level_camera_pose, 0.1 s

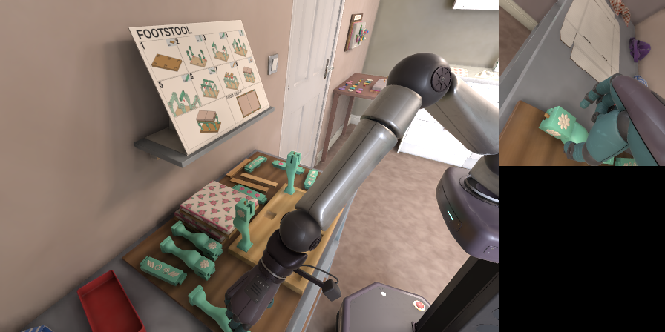R 1 559 253, -16 98 13, -67 -1 -74, 34, tips 14 13 124, 15 81 125, 6 44 74, -10 40 66, -22 39 60. Base. Camera 659, 1 55 84, 100 -1 0
R500640313484598513433499426034t500500500i500500500m500500500r500500500l500500500 B500500500

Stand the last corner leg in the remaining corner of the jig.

R498644311481597516435500424035l501500499
